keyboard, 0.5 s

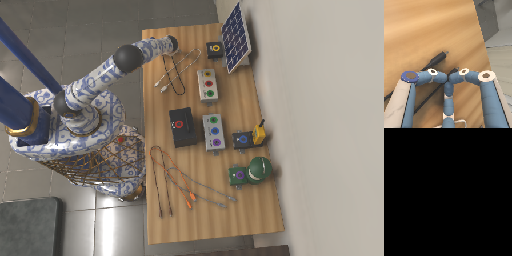R -143 1228 962, -9 82 57, 78 -29 55, 6, tips 0 -11 132, 10 6 130, -9 7 133. Base. Camera 2034, -2 93 38, 100 2 0

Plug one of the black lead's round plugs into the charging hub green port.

> d5 r34 s11 k2 e1 l3 x6 thumb 0 1 -1 index -1 -1 -1 middle 1 -1 -1
